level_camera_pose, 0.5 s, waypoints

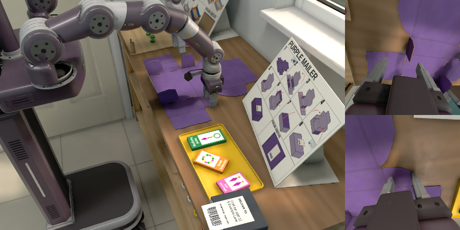R 97 778 990, -2 100 9, 30 9 -95, 49. L -17 692 1277, 5 99 -13, 29 -14 -95, 80. Base. Camera 793, -4 65 76, 100 7 0
R524694497498600509530509405049 L496673569505599487529486405080 B500500500

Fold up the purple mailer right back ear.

R524695498498599510530510405048 L475685582501600493529493405090
